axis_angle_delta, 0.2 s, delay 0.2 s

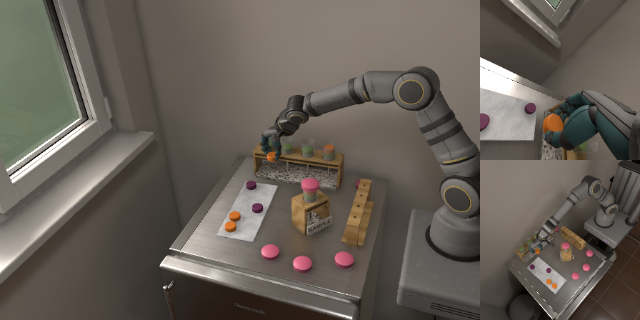R 598 -148 154, 0 0 -100, 87 -50 0, 28, tips 13 18 104, 18 59 105, 3 59 105. Base. Camera 177 933 906, 37 -75 -55, -92 -39 -8

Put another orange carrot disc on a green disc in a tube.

position: -6.6 -9.1 3.2; rotation: -0.05 0.12 -0.99 4.4; gripper: 1.3; thumb: 0.1 1.3 -0.3; index: -0.1 -0.9 -0.2; middle: 0.0 -0.4 -0.1
base: 0.0 0.0 0.0
